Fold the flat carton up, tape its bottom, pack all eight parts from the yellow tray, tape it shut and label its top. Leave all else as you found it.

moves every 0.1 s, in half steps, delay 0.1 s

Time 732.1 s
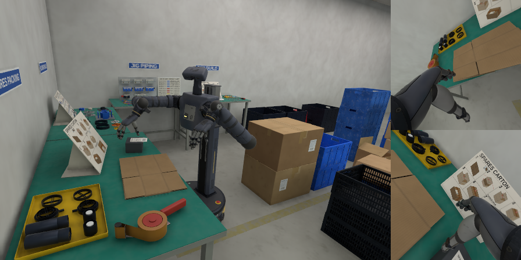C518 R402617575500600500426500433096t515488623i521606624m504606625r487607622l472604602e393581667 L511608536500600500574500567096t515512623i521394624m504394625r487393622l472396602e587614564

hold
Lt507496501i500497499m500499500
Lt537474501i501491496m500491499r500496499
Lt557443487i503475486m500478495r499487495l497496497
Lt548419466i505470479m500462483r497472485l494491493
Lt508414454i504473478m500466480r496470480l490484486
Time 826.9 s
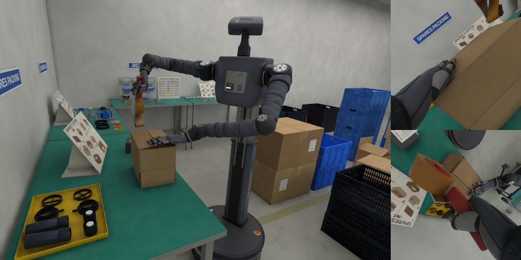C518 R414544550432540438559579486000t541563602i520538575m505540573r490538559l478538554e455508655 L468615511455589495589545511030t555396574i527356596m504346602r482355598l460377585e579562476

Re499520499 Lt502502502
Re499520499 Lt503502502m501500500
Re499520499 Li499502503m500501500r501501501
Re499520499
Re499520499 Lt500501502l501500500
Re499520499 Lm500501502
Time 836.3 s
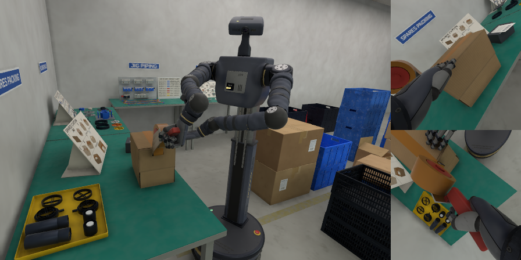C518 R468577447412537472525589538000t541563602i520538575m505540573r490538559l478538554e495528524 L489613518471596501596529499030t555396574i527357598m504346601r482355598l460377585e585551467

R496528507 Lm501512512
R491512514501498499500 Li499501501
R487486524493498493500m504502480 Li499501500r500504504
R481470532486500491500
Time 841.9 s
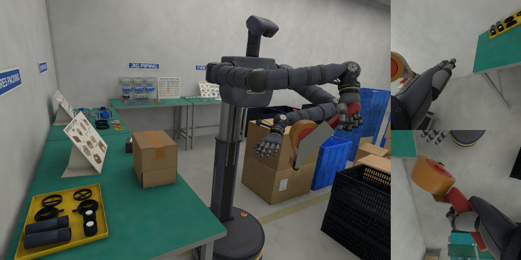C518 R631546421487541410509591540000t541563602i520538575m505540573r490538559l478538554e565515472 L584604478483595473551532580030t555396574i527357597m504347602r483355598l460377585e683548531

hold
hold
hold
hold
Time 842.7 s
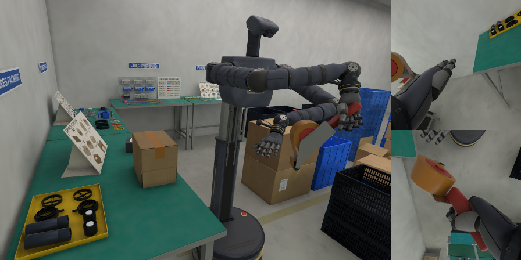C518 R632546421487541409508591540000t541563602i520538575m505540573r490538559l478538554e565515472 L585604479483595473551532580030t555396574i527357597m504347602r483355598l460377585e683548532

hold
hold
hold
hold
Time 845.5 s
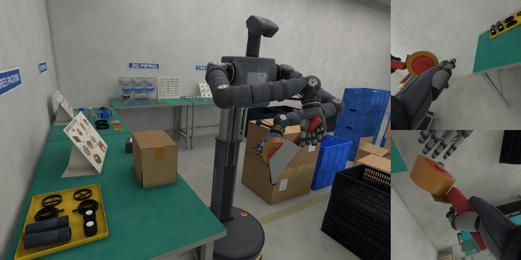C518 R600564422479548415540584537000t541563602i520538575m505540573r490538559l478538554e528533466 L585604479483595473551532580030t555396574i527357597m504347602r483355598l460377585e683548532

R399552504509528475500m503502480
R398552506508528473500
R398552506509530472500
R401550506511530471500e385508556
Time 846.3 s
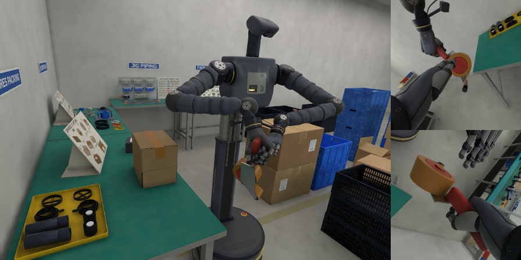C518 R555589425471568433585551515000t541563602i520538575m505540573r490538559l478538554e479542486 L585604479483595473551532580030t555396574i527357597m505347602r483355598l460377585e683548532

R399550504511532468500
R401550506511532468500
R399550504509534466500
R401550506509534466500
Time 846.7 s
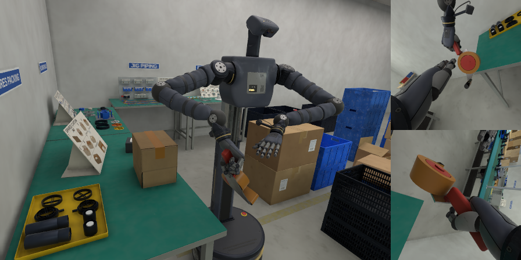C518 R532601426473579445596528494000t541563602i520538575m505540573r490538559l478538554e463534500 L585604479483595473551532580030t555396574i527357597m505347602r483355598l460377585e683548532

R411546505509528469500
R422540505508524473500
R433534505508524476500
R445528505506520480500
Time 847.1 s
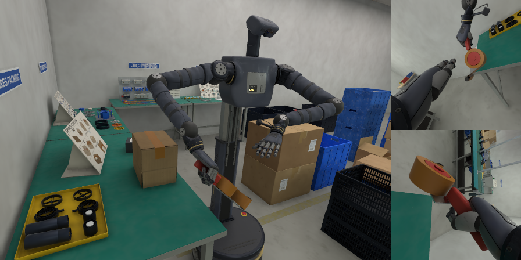C518 R512612427481587455596507473000t541563602i520538575m505540573r490538559l478538554e457526508 L585604479483595473551532580030t555396574i527357597m505347602r483355598l460377585e683548532

R455524504505516482500
R459520503505514482500e494518520
R459520503506514483500
R446530504506518480500
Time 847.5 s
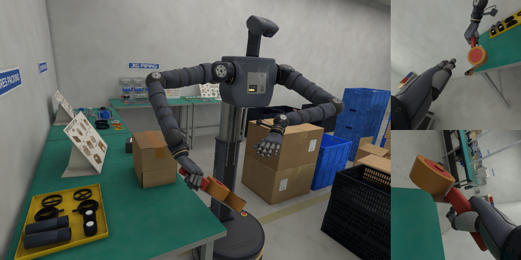C518 R501619427487590459592495460000t541563602i520538575m505539573r490538559l478538554e455527510 L585604479483595473551532580030t555396574i527357597m505347602r483355598l460377585e683548532

R433534502506522478500
R425538505506524475500e501576551
R414542502506528472500e515600560
R399550504508530471500e533606546
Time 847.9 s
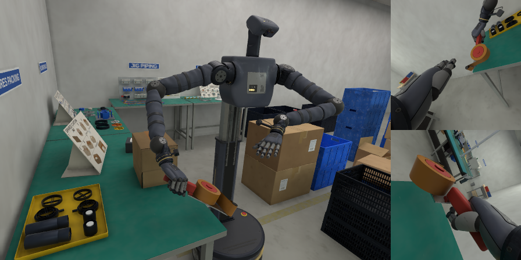C518 R487627428495593464583484446000t541563602i520538575m505539573r490538559l478538554e455539519 L585604479483595473551532580030t555396574i527357597m505347602r483355598l460377585e683548532

R398552506508532471500m502502480e543592520
R412550506506528475500e544568491
R452526501505516485500e529534484
R489502497e509506492
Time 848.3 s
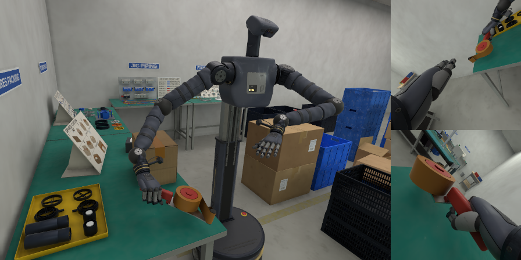C518 R465639430506595469564473428000t541563602i520538575m505539573r490538559l478538554e463559524 L585604479483595473551532580030t555396574i527357597m505347602r483355598l460377585e683548532

Re499496496
R503492500
R501498501
R499514501
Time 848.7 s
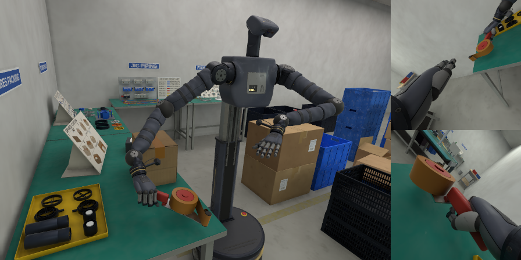C518 R463640430507595470562472427000t541563602i520538575m505539573r490538559l478538554e464560523 L585604479483595473551532580030t555396574i527357597m505347602r483355598l460377585e683548532

R499526501499500496500
R499526501
R501524501
R501522501
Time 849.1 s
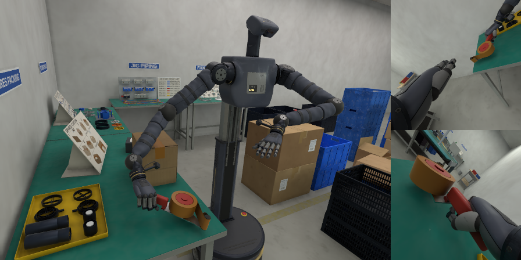C518 R463646430508595469562471427000t541563602i520538575m505539573r490538559l478538554e469564521 L585604479483595473551532580030t555396574i527357597m505347602r483355598l460377585e683548532

R501518501
R501508501
hold
hold
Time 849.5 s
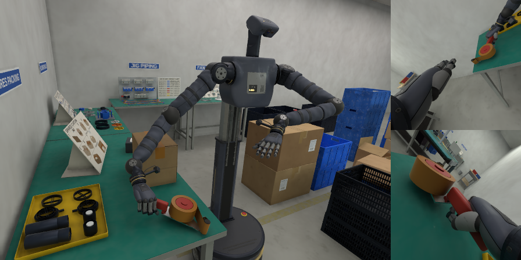C518 R463650430508595469562471427000t541563602i520538575m505539573r490538559l478538554e473567517 L585604479483595473551532580030t555396574i527357597m505347602r483355598l460377585e683548532

hold
hold
Ri502504478
R503496500
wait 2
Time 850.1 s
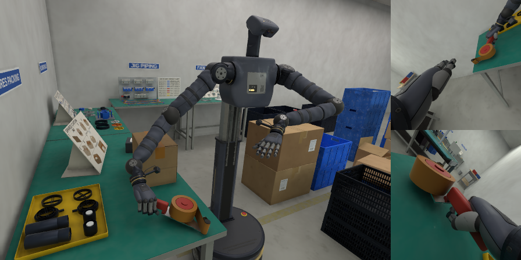C518 R463650430508595469562471427000t541563602i520538575m505539573r490538559l478538554e473567517 L585604479483595473551532580030t555396574i527357597m505347602r483355598l460377585e683548532

R501498501500500500500t498502499i500502492m500499495
Rt498500501i500500497
Rt496488512i500499517m500499507r500499506l501499502
Rt487463523i501520543m500514535r500498528l502495516
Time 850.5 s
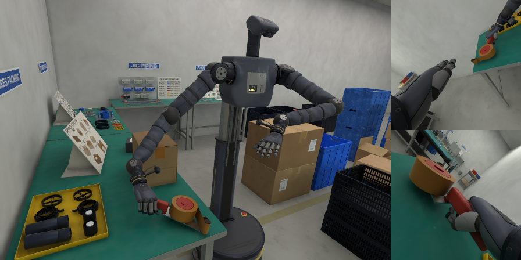C518 R463650430507595469562471427000t542561603i520539577m505540573r490538559l478538554e473567517 L585604479483595473551532580030t555396574i527357597m505347602r483355598l460377585e683548532

Rt480442519i502550547m500547550r497530558l499508542
Rt478444507i501558528m499557539r495557555l495544550
R499500501t486464500i500544504m499543515r496566529l493571527
Rt491471495i499521496m499519501r500542504l496552505
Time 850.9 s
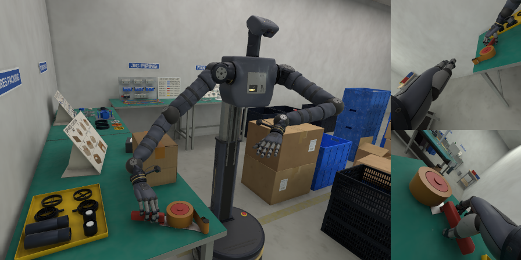C518 R464649429508594468561470427053t526514627i522584628m505580624r487563618l477547599e472567517 L585604479483595473551532580030t555396574i527357597m505347602r483355598l460377585e683548532

Rt493477493i499509497m500513499
Rt494479493r502506499l500505498
Rt496484494l500503499
Rt498490496
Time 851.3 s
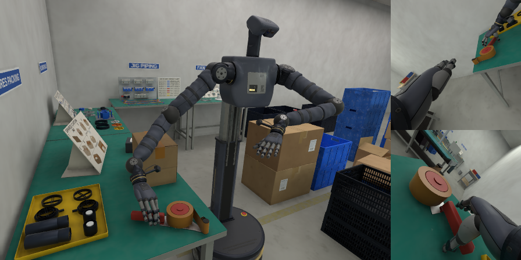C518 R463649429507595469562472427096t512484621i521602625m504606625r488606622l472601604e472566517 L585604479483595473551532580030t555396574i527357597m505347602r483355598l460377585e683548532

Rt501497498l500503498
R498500507t502500500
R494476517t503501501
R489452527t503504502
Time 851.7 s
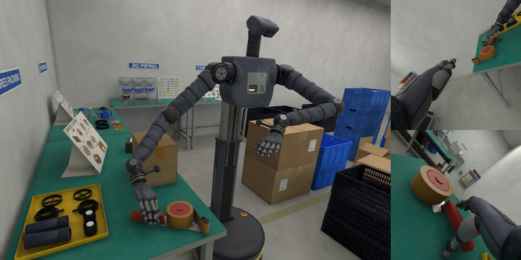C518 R463649431507595470562472427096t512479619i521602625m504606625r488607622l473601604e472566518 L585604479483595473551532580030t555396574i527357597m505347602r483355598l460377585e683548532

R488440531t502507503l499503498
R491444528t502507503
R497466514
hold
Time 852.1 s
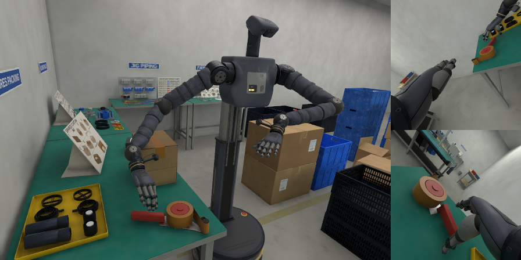C518 R460637437507595469562471427096t515486622i521602625m504606625r488607622l473601604e461558530 L585603479483595473551532580030t555396574i527357597m505347602r483355598l460377585e683548532

hold
R500502500
Rt500501500i501504499
Rt520512502i501509497m500504500r499501499
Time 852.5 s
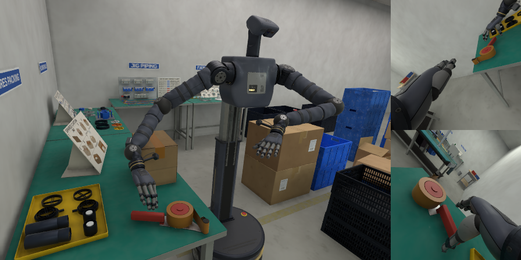C518 R461637436508595469562471427096t515487623i521603625m504606625r488607622l473601604e461558531 L585604479483595473551532580030t555396574i527357597m505347602r483355598l460377585e683548532

Rt550542496i503524488m500516497r499509497l498504498
Rt558570477i504531480m500529491r497520491l494512492
Rt532587457i505528478m500536482r497524487l491517487
Rt494575457i503515487m500524486r496522485l490516485
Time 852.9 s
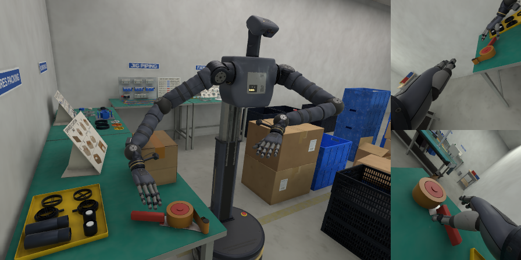C518 R461637436508595469562471427074t575542611i524632609m504631619r486622616l469608600e461558531 L585604479483595473551532580030t555396574i527357597m505347602r483355598l460377585e683548532

Rt479545473i501505495m500512490r498513490l493510490
Rt481519491i500504495m500507493r498510491
Rt489506498m500506494r499507493l498503496
Ri500500499l499502497
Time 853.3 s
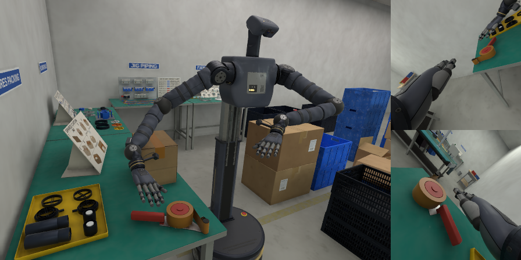C518 R461637436508595469562471427029t560602575i526642600m504651604r483642601l461621588e461558531 L585604479483595473551532580030t555396574i527357597m505347602r483355598l460377585e683548532

Ri500499500 Le501530521
Rt499501500i501503496 Le499558540
L501500501e494566547
Le489564546
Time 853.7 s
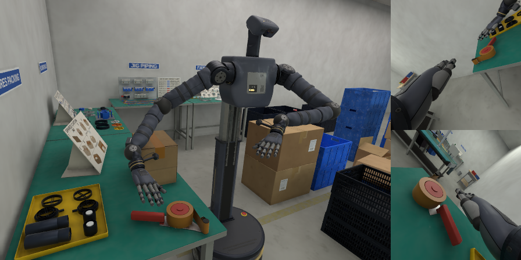C518 R461637436508595469562471427028t556604574i526640602m504654601r482645598l461620589e461558531 L585604479483595473551532580030t555396574i527357597m505347602r483355598l460377585e683554536

Le483560546
Rt501500500i500499500 Le479560547
Ri500503496 Le473558547
Rt499500500 L500500500e469556549
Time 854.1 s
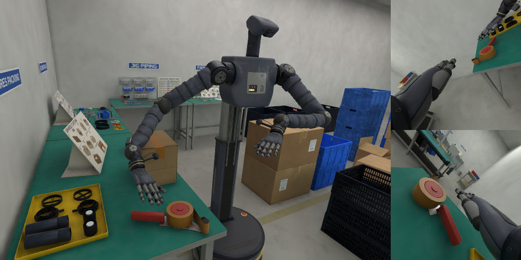C518 R461637436508595469562471427027t556604574i526639602m504654601r482645598l461620589e461558531 L585604479483595473551532580030t555396574i527357597m505347602r483355598l460377585e679568546

Le463554548
Le462548544
Rt501500500
Ri500499500
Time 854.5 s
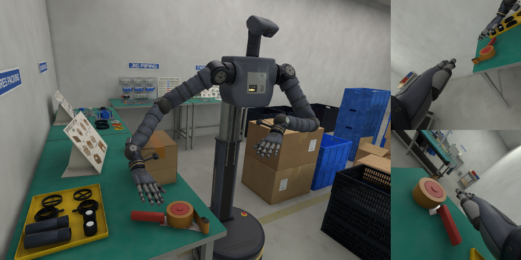C518 R461637436508595469562471427028t555604574i526641600m504654601r482645598l461620589e461558531 L585604479483595473551532580030t555396574i527357597m505347602r483355598l460377585e672579556

Ri500503496
hold
hold
R539462480521492511500 L504488510517492512500
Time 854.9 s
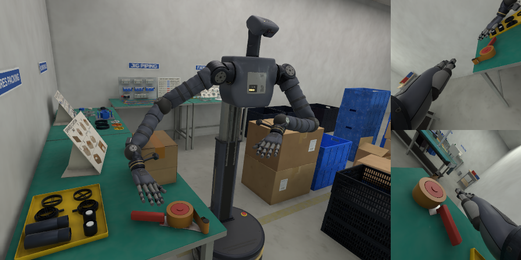C518 R461637436508595469562471427028t556604574i526641601m504654601r482645598l461620589e461558531 L585604479483595473551532580030t555396574i527357597m505347602r483355598l460377585e671580557

R580428463540486520500i500499500 L508476517533484524500
R593420462543488520500i501503496 L511474514536484524500
R586424469541492517500e501422425 L515478510535484522500
R579422470539496515500e517478445 L517478509531482521500
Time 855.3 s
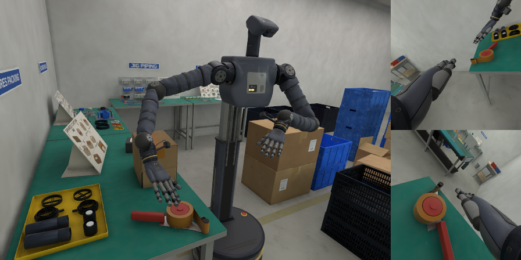C518 R476623430497600496570499429028t556604574i526640602m504654602r482645598l460620588e455537517 L586599483470595492538520590030t555396574i527357597m505347602r483355598l460377585e672580557

R577424474538498514500 L517478509528480521500
R581422475535502514500 L518478508528480521500
R593414473536506512500i500499500 L525480504528478521500
R607406473538508511500 L535480500528474523500
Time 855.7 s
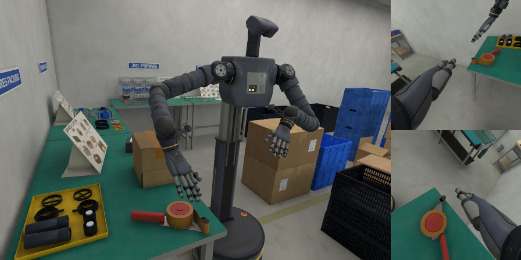C518 R494606426486596524569527433028t556604574i527641600m504654602r482645598l460620588e461537505 L589594485455589506521504598030t555396574i527357597m505347602r483355598l460377585e672580557

R612402479537510510500i500503496 L542482498526472525500
R612402488534514507500 L547484497522472523500
R610406498531520501500 L552488497519470523500
R609410505528524498500 L557490496518470525500
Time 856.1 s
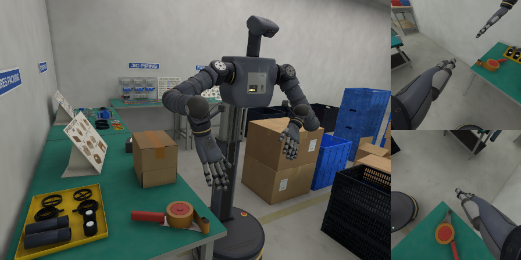C518 R518584423484585550560549437028t556604574i526640601m504654602r482645598l460620588e478541487 L599590484437577510500487599030t555396574i527357597m505347602r483355598l460377585e675580562

R609416513526528495500 L561494498515470524500
R610420520523532489500e541480467 L569496498512468524500
R607428531520536481500e516484485 L578500501506468527500
R602436541518540475500e503504500 L581504504502470528500
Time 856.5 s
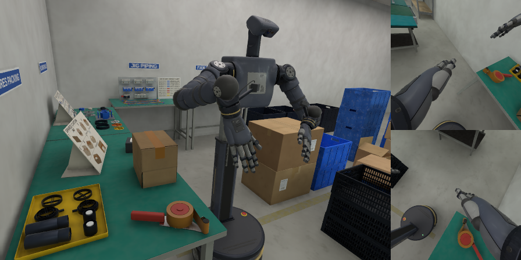C518 R543565427503574567549558434028t556604574i526640601m504654602r482645598l460620588e491538477 L613588483422563500480475595030t555396574i527357597m505347602r483355598l460377585e679581573

R598448551515542469500e488524517 L583510509499470528500
R590462558511544462500 L584512514495472530500
R583478562508544456500e460554548 L583514518492474529500
R575492564507542452500e457562562 L579516522489478529500
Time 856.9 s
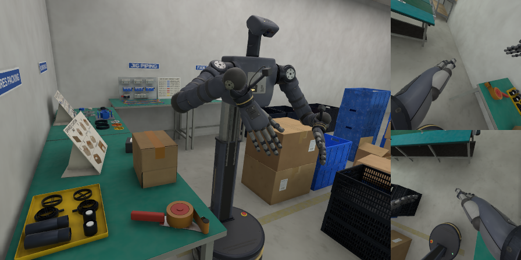C518 R566555439542562567540553425028t556604574i526640601m504654602r482645598l460620588e489542480 L631589485412543480466471589030t555396574i527357597m505347602r483355598l460377585e683579591

R565504566506540451500 L573516525487482526500e497488572
R559516565503538448500 L570518527485482525500e487494565
R553528565502534446500 L566520532485484525500e474504557
R550534565499530446500 L561520533485488525500
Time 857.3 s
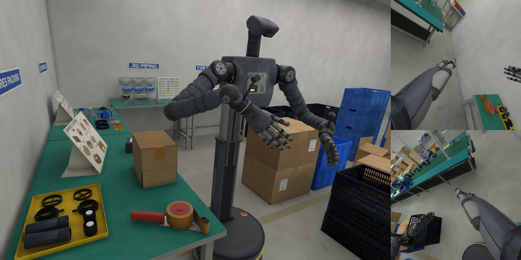C518 R582555453578537550535541416028t556604574i526640601m504654602r482645598l460620588e479556495 L648592490409522464459472587030t555396574i527357597m505347602r483355598l460377585e683577607

R549542566496530443500 L557520534482490525500
R544544561496526449500 L550518533482490522500
R523526536498516472500 L528510521490494512500
L508502506
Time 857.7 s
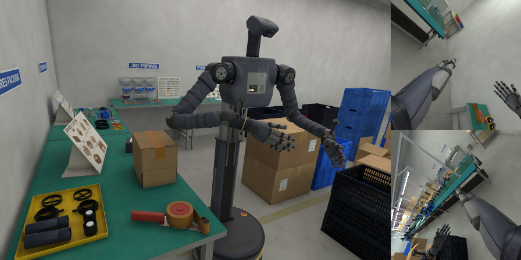C518 R593562466594504533530526408028t556604574i526640601m504654602r482645598l460620588e478573519 L660596497411502455456475586030t555396574i527357597m505347602r483355598l460377585e672581616

R500504497
hold
hold
hold
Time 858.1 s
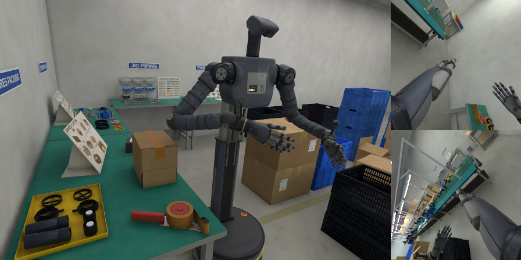C518 R593563465595503531530526408028t556604574i526640601m504654602r482645598l460620588e479575522 L660596497411501455456476587030t555396574i527357597m505347602r483355598l460377585e670582616

R500500503499500499500 B500500498
R500500500 B500500493
B500500487
B500500480
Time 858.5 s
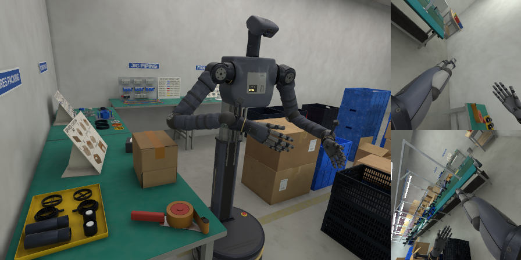C518 R591563466595503530528525407028t556604574i526640601m504654602r482645598l460620588e478575523 L659595496410501456458476587030t555396574i527357597m505347602r483355598l460377585e671582616

L497500500 B500500473
B500500466
R499500501 B500500461
L499500499 B500500455
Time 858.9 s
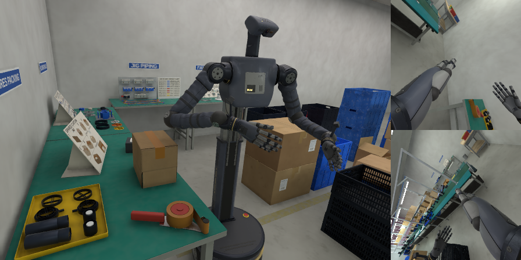C518 R582563465597503523522525406028t556604574i526640601m504654602r482645598l460620588e474575531 L652596490407501463464476590030t555396574i527357597m505347602r483355598l460377585e673582608

B500500450
B500500444
R497500500 B500500440
B500500435
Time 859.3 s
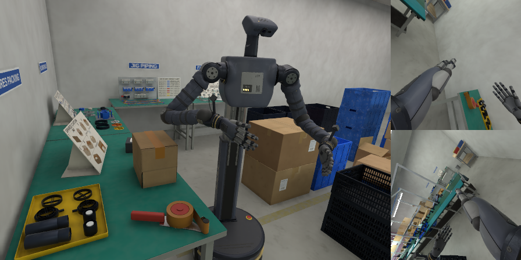C518 R564563465600503508507525403028t556604574i526640601m504654602r482645598l460620588e467575547 L636596479402501478478476595030t555396574i527357597m505347602r483355598l460377585e675582592

B500500432
B500500428
B500500425
B500500422
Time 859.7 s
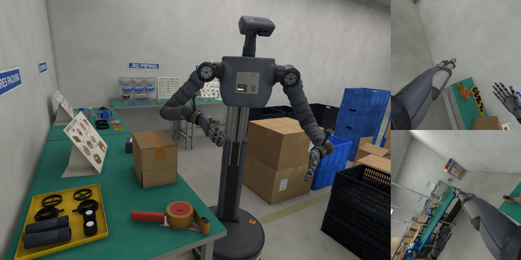C518 R536563471599503484484525405028t556604574i526640601m504654602r482645598l460620588e462575571 L610596467400501502502476597030t555396574i527357597m505347602r483355598l460377585e675582571

L499498501 B500500420
B500500419
L499500501 B500500418
B500500417
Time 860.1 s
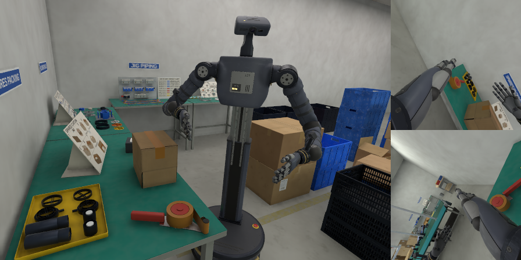C518 R509563484592503460460525412028t556604574i526640601m504654602r482645598l460620588e462575599 L580595462404501527526476594030t555396574i527357597m505347602r483355598l460377585e669582546

L500500500 B500500417
B500500418
B500500419
B500500421
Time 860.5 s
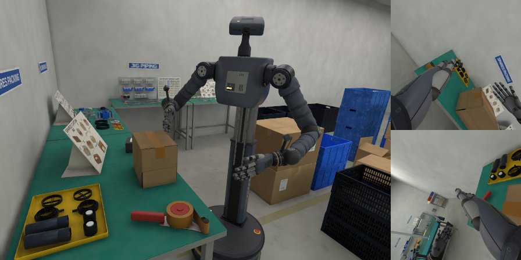C518 R486563504578503438439525425028t556604574i526640601m504654602r482645598l460620588e470575627 L549595465414501550549476584030t555396574i527357597m505347602r483355598l460377585e656582524

B500500423
B500500426
B500500430
B500500434
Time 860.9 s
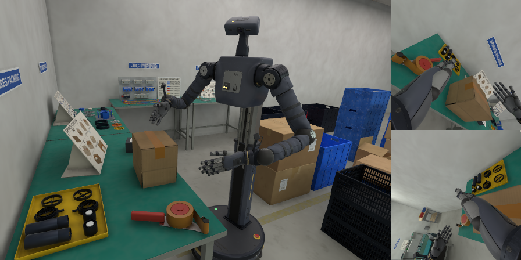C518 R470563527562503421423525441028t556604574i526640601m504654602r482645598l460620588e483575651 L522595474428501569567476570030t555396574i527357597m505347602r483355598l460377585e640582506

B500500437
L501500499 B500500442
B500500447
B500500452
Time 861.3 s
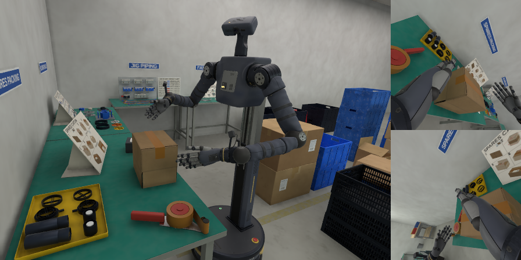C518 R462563545547503412414525455028t556604574i526640601m504654602r482645598l460620588e498575667 L504595485441501580578476558030t555396574i527357597m505347602r483355598l460377585e623582494

B500500458
R501498499 B500500464
L501500499 B500500470
B500500476
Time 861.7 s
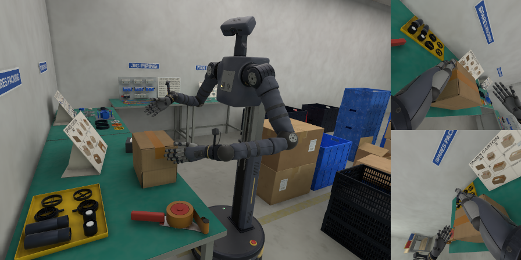C518 R457563562534503406409525468028t556604574i526640601m504654602r482645598l460620588e510575677 L490595496453501588585476546030t555396574i527357597m505347602r483355598l460377585e611582489

B500500483
R500500497 L501500499 B500500490
hold
L501500499
